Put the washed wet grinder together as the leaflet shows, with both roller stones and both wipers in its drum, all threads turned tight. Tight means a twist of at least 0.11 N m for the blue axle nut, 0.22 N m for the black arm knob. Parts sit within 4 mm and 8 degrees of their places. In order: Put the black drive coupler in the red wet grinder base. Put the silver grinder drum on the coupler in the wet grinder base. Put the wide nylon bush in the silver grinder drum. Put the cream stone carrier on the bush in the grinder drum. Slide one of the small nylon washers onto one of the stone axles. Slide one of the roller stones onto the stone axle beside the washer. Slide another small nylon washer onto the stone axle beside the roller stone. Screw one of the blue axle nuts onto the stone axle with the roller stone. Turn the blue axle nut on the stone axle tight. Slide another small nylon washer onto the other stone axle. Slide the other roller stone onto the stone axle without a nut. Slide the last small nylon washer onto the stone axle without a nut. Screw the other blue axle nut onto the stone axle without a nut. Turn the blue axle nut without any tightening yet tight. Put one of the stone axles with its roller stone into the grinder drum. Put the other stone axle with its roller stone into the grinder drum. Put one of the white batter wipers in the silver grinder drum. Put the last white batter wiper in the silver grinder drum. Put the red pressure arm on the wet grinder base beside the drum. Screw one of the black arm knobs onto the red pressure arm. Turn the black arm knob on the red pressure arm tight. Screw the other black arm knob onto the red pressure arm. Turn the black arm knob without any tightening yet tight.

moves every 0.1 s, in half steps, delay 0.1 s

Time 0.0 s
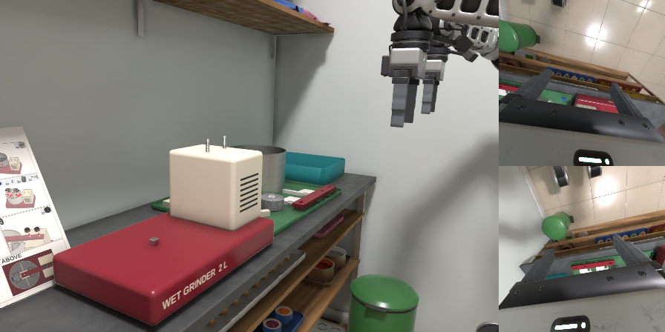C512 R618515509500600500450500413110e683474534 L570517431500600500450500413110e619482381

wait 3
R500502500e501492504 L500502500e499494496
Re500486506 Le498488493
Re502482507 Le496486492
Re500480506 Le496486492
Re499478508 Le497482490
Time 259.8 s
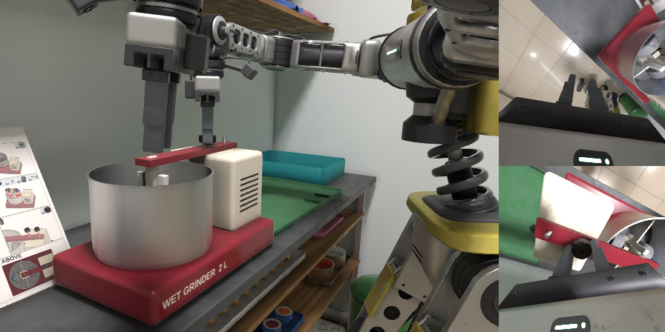C512 R478530450500600500498500400033e516480511 L473520356490600500503500600025e530480307

R499504502500612500500
R499504502500614500500
R499504502500614500500
R499504502500614500500
R499504502500614500500
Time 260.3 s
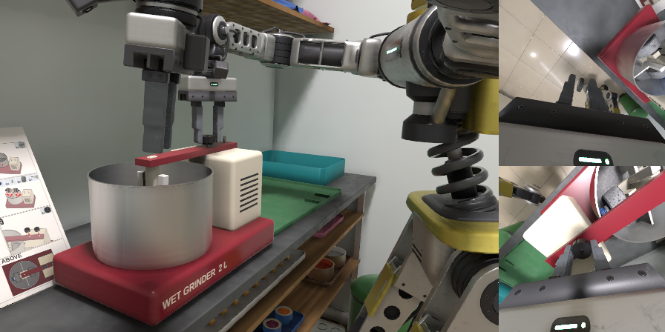C512 R478530450500600500413500452033e516478511 L473520356491600500503500600025e530479307

R499504502500612500500e501488498
R499504502500612500500
R499504502500614500500
R499504502500614500500
R500504500500614500500
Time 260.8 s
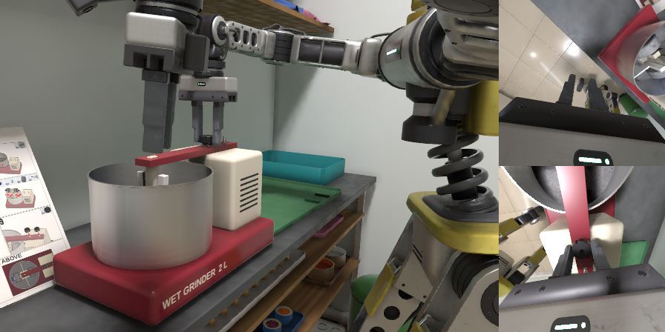C512 R478530450500600500414500551033e516476511 L473520356490600500503500600025e530480307

R502504501500614500500
R502504501500612500500
R502504501500612500500
R500504500500614500500
R500504500500614500500
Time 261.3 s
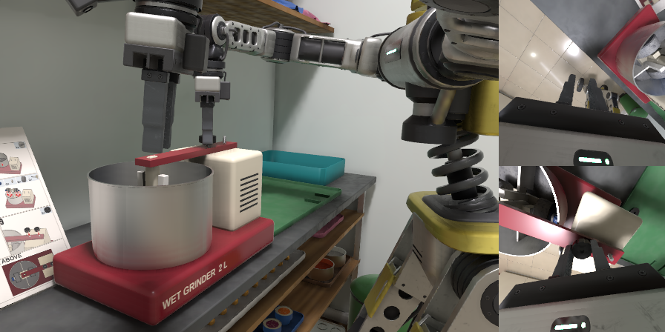C512 R478531450500600500502500600033e516475510 L473520356490600500503500600025e530480307

R500504500500612500500
R500504500500612500500
R500504500500614500500e501488498
R500504500500614500500
R500504500500606500500
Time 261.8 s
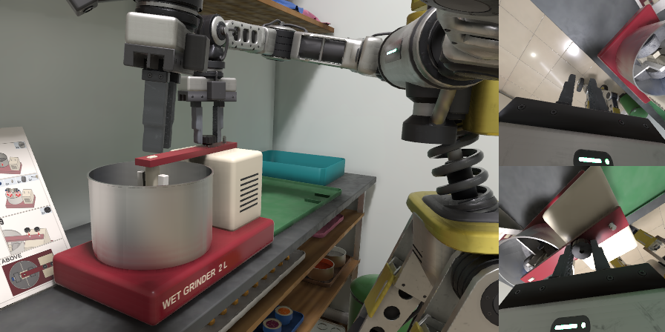C512 R478531450500600500588500548033e516473510 L473519356490600500503500600025e530479307

R500504500500566500500
R500504500500524500500
hold
hold
R500502500500500500512
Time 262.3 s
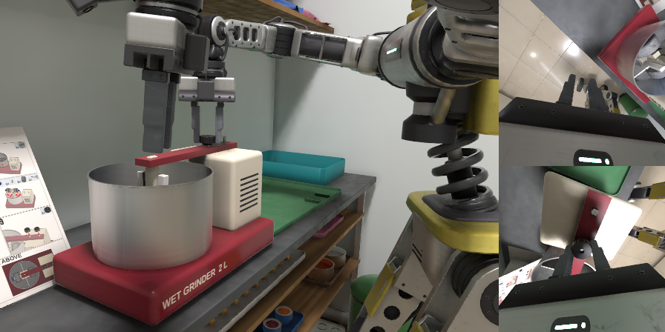C512 R478531450500600500600500500033e517472510 L473520356491600500503500600025e530479307

R500498500500492500500
R500498500500452500500
R500498500500408500500
R499500502500388500500
R498500499500384500500
